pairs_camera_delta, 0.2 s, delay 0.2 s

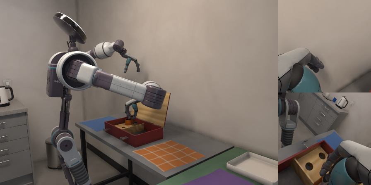R -55 185 1790, 3 98 20, -84 -8 53, 16, tips 22 39 153, 31 74 154, 5 76 154. L -64 -196 2106, 3 98 18, -81 13 -57, 119, tips 22 14 152, 30 -130 154, 6 -130 154. Base. Camera 1493, -3 -98 -18

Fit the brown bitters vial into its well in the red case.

R: position x=-64 y=+14 z=+66 rotation rx=+0.4 ry=-0.1 rz=+0.1 grip=-15 thumb thumb_x=+2 thumb_y=+24 thumb_z=-8 index index_x=-1 index_y=-13 index_z=-5 middle middle_x=+1 middle_y=-10 middle_z=-4 | L: position x=+0 y=-1 z=+0 rotation rx=+0.0 ry=+0.0 rz=-0.1 | base forward=+0 left=+0 turn_left=+0.0
